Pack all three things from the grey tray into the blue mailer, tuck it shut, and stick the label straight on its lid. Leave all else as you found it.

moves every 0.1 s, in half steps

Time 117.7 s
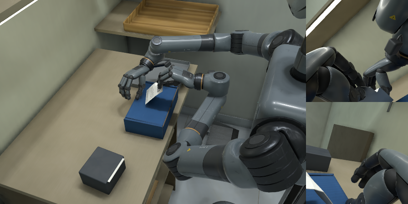C543 R471693469481580443425451456030t517523624i526570625m506570625r485571621e583654500 L503674466426564520562577484000t517461623i524448624m506450624r487452621e514671372

hold
Rt499497500
hold
L499502498
hold
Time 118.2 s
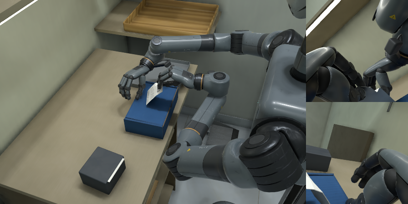C543 R471693469481580443425451456030t517523623i526570625m506570625r485571621e583654500 L503674466426564520562577484000t517461623i524448624m506450624r487452621e514671372

hold
R493504500
R486504499
R481504500
R482504501
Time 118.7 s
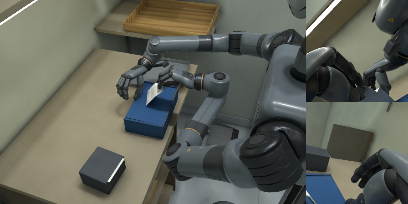C543 R468693469481580443425451456031t517523624i526570625m506570625r485571621e581654499 L503674466426564520562577484000t517461623i524448624m506450624r487452621e514671371

R482504501
R484502500t498498501
R484502500
R483500499t499500500
Rt501502499
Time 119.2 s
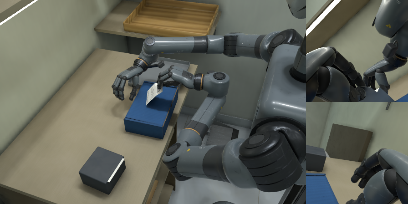C543 R464694469481580443425451456032t515521624i526570625m506570625r485571621e576655497 L502674466426564520562577484000t517461623i524448624m506450624r487452621e514671371

hold
Rt501502500
hold
R501496502 L497500499498502501500
R505478504500502500500 L488502500490510503500
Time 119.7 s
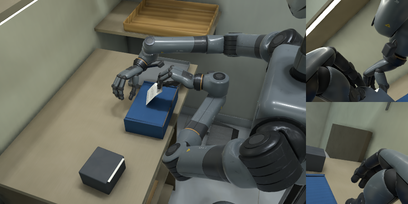C543 R464693469481580443425451457030t516524624i526570625m506570625r485571621e576655497 L502674466426564521561577482000t517461623i524448624m506450624r487452621e514671371

R512462512 L478504502483520503500
R526468529500502500500 L472504503480526505500
R538482540498504501500e539486519 L472506503480524505500
R545490548e541486518 L483514503488516503500i500503499m500503499
R544494546500502500500 L497520502
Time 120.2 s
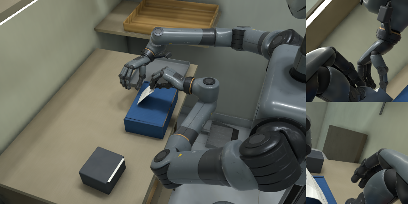C543 R473687478479580443424450459030t516524624i526570625m506570625r485571621e585651502 L496677467428565524553574460000t517461623i524448624m506450624r487452621e506668364

R529496529 L511526498
L519530493500500500500m500502499
R500500500500500500500 L523532491
R499502498 L519534493
R510506494 L519536496
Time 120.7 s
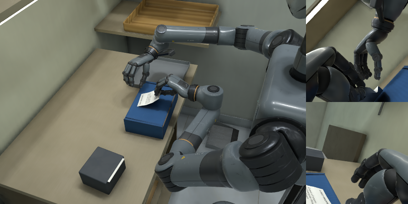C543 R475687481478580444424450459030t516524624i526570625m506570625r485571621e588650503 L501685466428565524553574460000t517461623i524448624m506451624r487452621e509672363

R521508492 L516536495e507506500
R527508491 L514536496
R523508488 L510534497
R514506492 L508522498
hold
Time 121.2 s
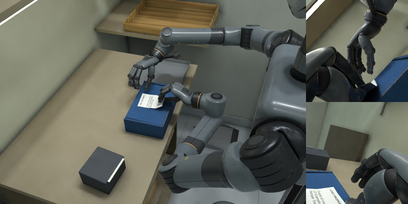C543 R481689479478580444424450459030t516524624i526570625m506570625r485571621e594650503 L504693465428565524553575460000t517462623i524448624m506451624r487452621e511674363

hold
R500500500
R501500497
R501504486 Lt501495499i500504499
R500510472
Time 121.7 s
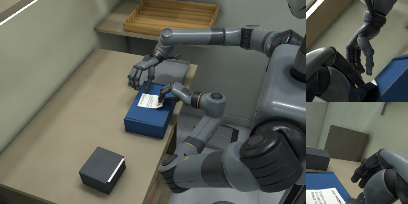C543 R481689478478580444424450459030t516524624i526570625m506570625r485571621e594651503 L504693465428565524553575460000t517462623i524448624m506451624r487452621e511674363

R498514466 Lt501494498i500505498
R498514466 Lt501493498m500503499
R499512468
R499510468
R499510468 Li500505499
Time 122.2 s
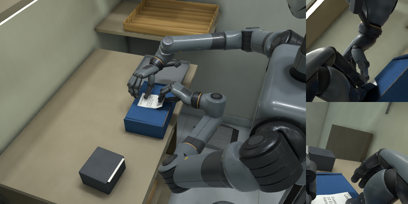C543 R480693468478580444424450459030t516524624i526570625m506570625r485571621e595653502 L504693465428565524553574460000t517462623i524448624m506451624r487452621e511674363

R499512470
R500510481 Lt502492497i500506498
R500510493t500498500
hold
Rt500496500
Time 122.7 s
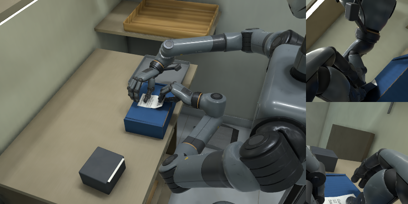C543 R480694465478580444424450459027t517527623i526570625m506570625r485571621e595653502 L504693465428565524553575460000t517462623i524449624m506451624r487452621e511674363

R501508497t500495500
Rt499494501
hold
Rt499493501
Rt499492501
hold
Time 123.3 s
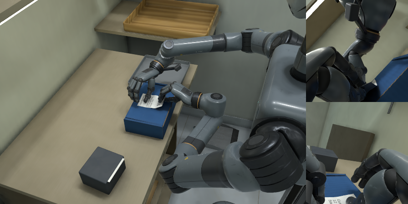C543 R480694464478580444424450459027t517526623i526570625m506570625r485571621e595654502 L504693465428565524553575460000t518462623i524449624m506451624r487452621e511674363

Rt499491501 Lt501494499i500504499m500502499
R502510499 Lt500498500i500501500m500501500
Rt499491502 Lt500501500i500499500m500499500r500499500
Rt499490502 Lt500501500m500499500r500498500
Lt500502500i500498500m500498500r500497500
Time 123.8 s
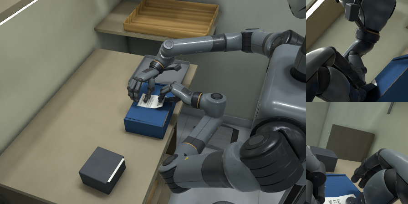C543 R480694465478580444424450459027t517526623i526570625m506570625r485571621e595654502 L504693465428565524553575460000t517463623i524448624m506450624r487451621e511674363

Rt498489502 Lt500503500i500497500m500497500r500497500
Rt498488501 Lt500507500i501492500m500492500r499493500
Lt499511500i501490500m500488500r499486501
Lt499511500m500489500r499489500
R502510499t498487501 Lt498510500r499492500
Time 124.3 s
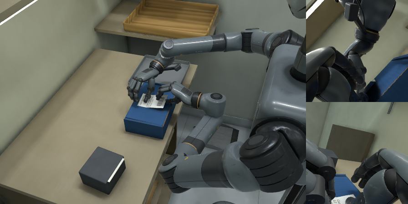C543 R480694464478580444424450459028t518526623i526570625m506570625r485571621e595654502 L504693465428565524553574460017t518472623i525438624m506439624r486439622e511674363

Lt498507500
Rt497487501 L503500498
Rt497487501 L508502498
L511502498
R501510502 L513502499t500502500
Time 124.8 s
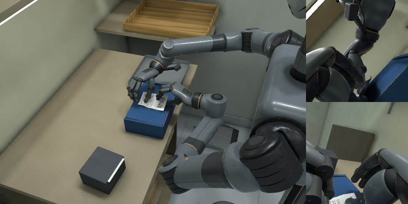C543 R480694464478580444424450459030t518523623i526570625m506570625r485571621e594653502 L504693465428565524553575460022t516475623i525437624m506436624r486436621e511674363

L515500498t500502501
R501510502t495489501 L513500499
L512500500
R501510502 Lt501501500
R501510502t495490501 Lt501500500
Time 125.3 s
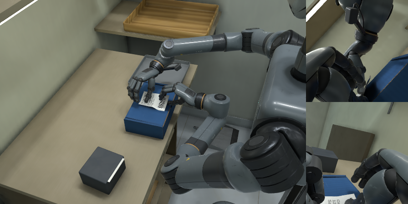C543 R480693464478580444424450459032t518522624i526570625m506570625r485571621e594653502 L507693464428565524553575460022t516475623i525437624m506436624r486436621e512675363

hold
Rt495491501 Lt501500501
Rt495491500 Lt501500501
L497502502
Rt495491500 Lt501500500
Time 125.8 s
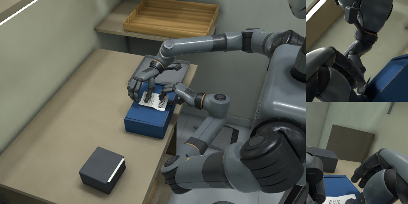C543 R480693464478580444424450459031t517522624i526570625m506570625r485571621e595653502 L507693464428565524553575460021t517474624i525437624m506436624r486436621e512675363

R499510503
Rt495492500 L497502502t500499500
hold
hold
L502500499
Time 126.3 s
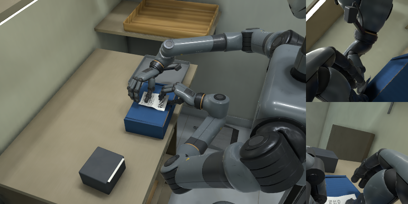C543 R480693464478580443424450459031t517522624i526570625m506570625r485571621e595653502 L507693464428565524553575460020t517473624i525437624m506436624r486436621e512675363

Rt495493500 L506500499
L509500499t500498499
L509500499t500497499
L508500498t500497500
Rt496494500 L506500499
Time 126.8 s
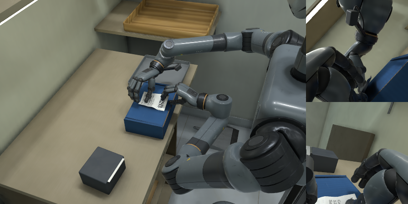C543 R480693464478580443423450459031t517522623i526570625m506570625r485571621e595653502 L509693464428565524553575460018t517470623i525437624m506436624r486436621e513675363

hold
L501502502
hold
Rt496494501
R499510503
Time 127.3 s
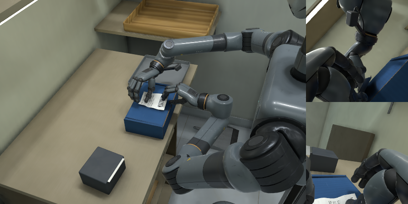C543 R480693464478580444423450459031t517523623i526570625m506570625r485571621e595653502 L510693464428565524553575460017t517470624i525437624m506436624r486436621e513675363

hold
Rt496494501
Rt496494501 L500500500
R499508503 L510490497501498497500
L522480494501496495500
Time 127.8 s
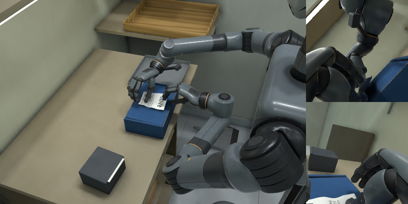C543 R481693464478580444423450459030t517523624i526570625m506570625r485571621e595653502 L511692463428565524554574461017t517470624i525437624m506436624r486436621e514676363

R498506501t496494500 L522470494506488490500
R499504503 L516464495511482484500e522504522
R499502503 L512458497511480479500e522502524
R499502503 L512460497509482480500e518496526
R498500501 L508476498507488489500e511494519
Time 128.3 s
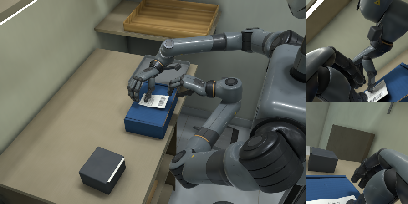C543 R480693464478580444424450459032t515521624i526570625m506570625r485571621e595653502 L516682462436574520570567476017t517470624i525437624m506436624r486436621e519676369

R499498503t500501500i500497500m500497500r500497500 Le502496508
R500484504t502510500i500495500m500495500r501494500 L500500500
R503472512t502513500i500495500m500495500
R509476546t502507500i499495500m500495500r501494500 L500500500500500500500
R513490581t501505500i499495500m500495500r500495500
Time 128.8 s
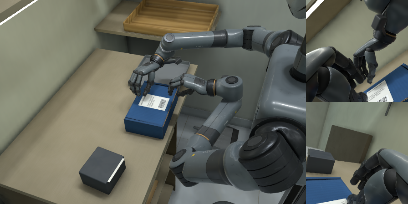C543 R481689469478580444424450459017t516531624i525564625m506565625r486565621e596651503 L516682461436574520571567478017t517470624i525437624m506436624r486436621e519676370

R516500600t501502499i500498499m500499499e498496501
R516506600t501508498i500496499m500498499e491496501
R512518579t500502499i500499500m500499500e487502498
R507530551t500505499i500496500m500498500
R504530526t501507498i500495499m500497500
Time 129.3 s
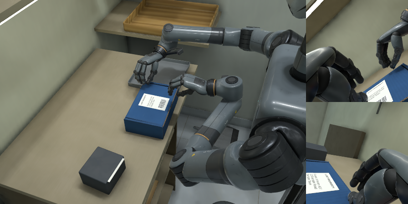C543 R485693492478579443424450459007t517537622i525559624m506561624r486561621e594652503 L516682462436574520571567478017t517470624i525437624m506436624r486436621e519676369

R502522508t501510497i500494498m500497499
R502512499t500495502i500502501m500500501
Rm500501501
R500500500t499492502
hold
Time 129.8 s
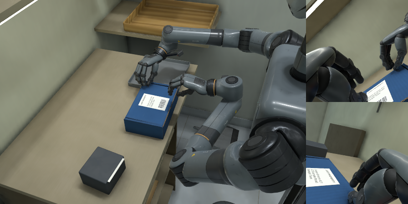C543 R485695492478580444424450459008t518536623i525560625m506560625r486561621e593653502 L516682462436574520571567478017t517470624i525437624m506436624r486436621e519676369

Rt499497501
Rt499496501
L502498499
Rt499495501
L503498501
Rt498495501
Rt498494501
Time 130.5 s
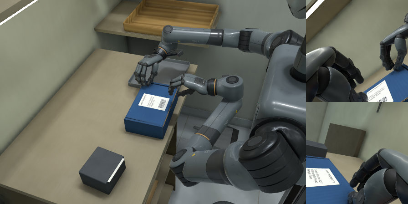C543 R485695492478580444424450459008t517535623i525560625m506560625r486561621e593653502 L516682461436574520571567478017t517470624i525437624m506436624r486436621e519676370

R500502500
Lt504499500i500495501m500499501
Rt498494501 Lt527488497i502475501m500487504r500494501
Rt498494501 Lt546469485i505446492m500455503r498480503
Rt498493501 Lt546452469i507435478m500428489r495451497
Lt522444458i505450475m500433480r494436483
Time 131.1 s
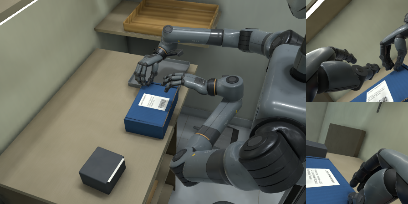C543 R484695492478580444424450459009t517534623i525560625m506560625r486561621e593653502 L516682461436574520571567478040t569435604i531377614m506379625r483403624e519676370

Lt496454464m500455475r494443475
Lt488473479i501490491m500480483
Li501493493m500491490
Lt494496497r500496495
L503516498496502493500t496497498r500498497e495500496
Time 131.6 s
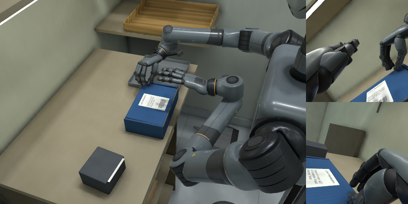C543 R484695492478580444424450459010t517534623i525560625m506560625r486561621e593653502 L517682461436575520571567477029t559398575i533358597m506348602r478357599e519676370

Rt498493502 L513546490491506482500e498508485
L520566486489510474500e504518472
L521572485488510472500t499500500e509524469
L520570486488510472500t501500500e512522470
L521570488487510470500t500500501e509522469
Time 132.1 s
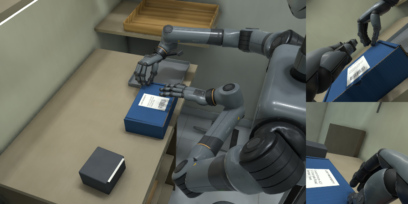C543 R484695492478580444424450459010t517534624i525560625m506560625r486561621e593653502 L522700458457589516582545465028t558397574i533357596m506347601r478356597e521680363

L515568491488508477500e510518473
Rt498493501 L506566494494506485500t499500500e507514480
L501554497t497499500e505508485
L499540498t495498500e504504491
L500522500
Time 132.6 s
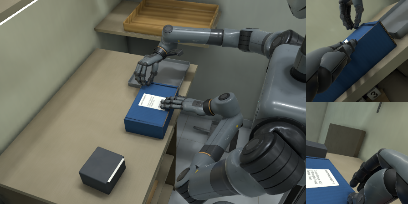C543 R485694492478580444424450459010t516533624i525560625m506560625r486561621e593653502 L524713457466593514584537460030t556396574i534356594m506345599r478355596e522683358

Lt500500499m500501502
L498510501t502501500i500502503m500501502
Li500503504m500502503
Rt499493501 Li499504504m500504504r500502503
L490502503495500491500t501500500i499504505m500504505r500503504
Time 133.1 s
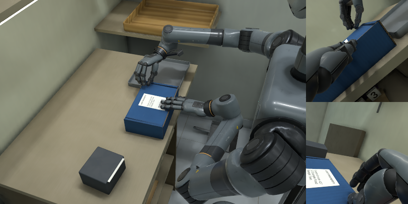C543 R485694492478580444424450459010t516533624i525560625m506560625r486561621e593653502 L524714457465593515584538461031t558397574i534355594m506345598r478354595e523683358

L480496505491500485500m500505506
L466496509490500483500i499504505r500502503
L454502513m500505506
L446506516495498491500t501500500m500505506r500502502
L444510515i500503503m500506506
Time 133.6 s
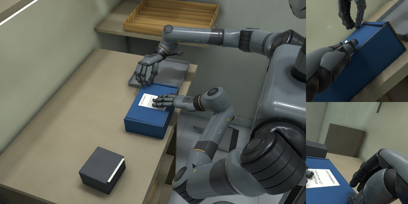C543 R485694492478580444424450459011t516533624i525560625m506560625r486561621e593653502 L515711460471595512586531459030t559397574i533357596m506346600r478356597e520682359

Rt500494501 L444510515r500504504e480488502
L444512515t498499500i500503503m500506506r500501501
L442512516t499500500r500501501
Rt500495501 L444512515i500503503m500506507
L452512510
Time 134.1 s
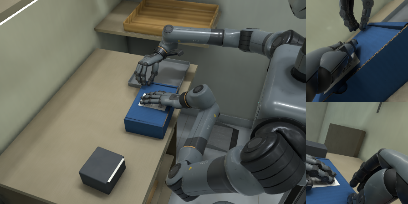C543 R485694492478580444424450459011t517533624i525560625m506560625r486561621e593653502 L503711464470595512586532459029t558397574i533357596m506347601r478356597e516679360

hold
L488514500i500504504
Lt499499500
Lr500501500
R502484508t500490500i501506500m500505500r500505500 L492494495i500503503
R508442521t500483500i501511500m500511500r499510500 L493458488i500503504m500506507e486492497
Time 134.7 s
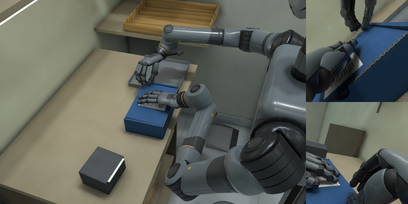C543 R485694492478580444424450459012t517532624i525560625m506560625r486561621e593652502 L501711464470595512586532459028t558397574i533358597m506347601r478357597e515678360

R519416540t500483499i502516500m500516500r499513500 L502430476498500492500t501500500r500499500e482492490
R536416556t500489500i501514500m500515500r499511500 L520422460i500498499m500499499r500499500e486498480
R547428567t500496500r499510500 L530430445501502497500i500497497m500496495r500499500e491504473
R550432575 L533434443499502498500t498499500m500495494e494504471
R538450559 L532436441499502498500t499500500e496504474
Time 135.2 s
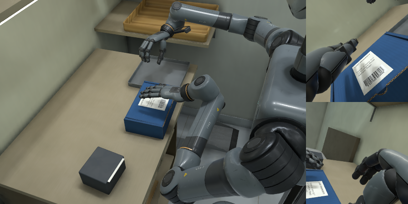C543 R494673508478580444424450459049t517514624i526578625m506579625r485578621e599642506 L506692453474596512586529458027t559397574i533358597m506349603r478356597e512678354

R517476529 L532436441499502498500e497504479
L533436438499502498500e498504485
L533434438499502498500e500502488
L527450451e501500495
L514476477
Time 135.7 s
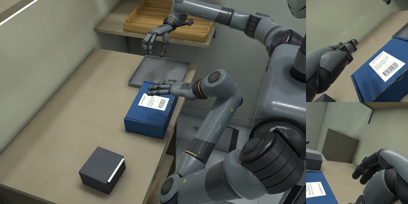C543 R497670512478580444424450459048t517514624i526579625m506579625r485579621e599641507 L514676437476596513586527456028t558397574i533357597m506347601r478356597e511679349

L504494495
hold
hold
hold
hold
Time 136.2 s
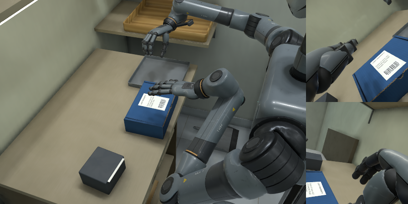C543 R497670512478580444423450459048t517514624i526579625m506579625r485579621e599641507 L515675437476596512586527456028t558397574i533357597m506347601r478356597e511679350

hold
hold
hold
hold
hold
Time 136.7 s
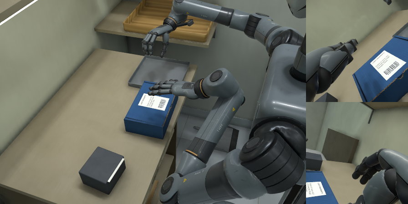C543 R497670512478580444423450459048t517514624i526579625m506579625r485579621e599641507 L515675437476596512586527456028t558397574i533357597m506347601r478356597e511679350

hold
hold
hold
hold
hold
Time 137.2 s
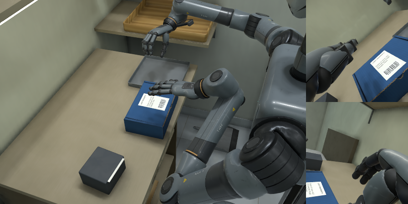C543 R497670512478580444423450459048t517514624i526579625m506579625r485579621e599641507 L515675437476596512586527456028t558397574i533357597m506347601r478356597e511679350

done
